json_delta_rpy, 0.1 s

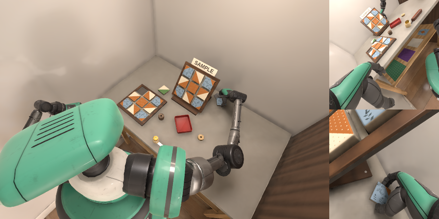R 616 -468 22, 2 1 -100, 99 10 2, 55, tips 15 12 124, 24 83 125, 6 83 125, -10 40 60, -21 39 54. L 323 313 82, 0 -1 -100, -62 78 -1, 74, tips 15 -2 124, 24 -91 126, 7 -92 126, -10 -40 66, -21 -39 59. Base. Camera -46 -207 890, 53 9 -85, 16 -99 -1

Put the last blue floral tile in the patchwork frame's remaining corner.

{"right": {"position": {"x": 0.0, "y": 0.2, "z": 16.8}, "grip": 0.42, "middle": {"middle_x": 0.2, "middle_y": 1.2, "middle_z": 0.0}, "ring": {"ring_x": 0.1, "ring_y": 0.8, "ring_z": -1.7}, "little": {"little_x": -0.3, "little_y": 1.0, "little_z": -0.7}}, "left": {"grip": 0.78}}
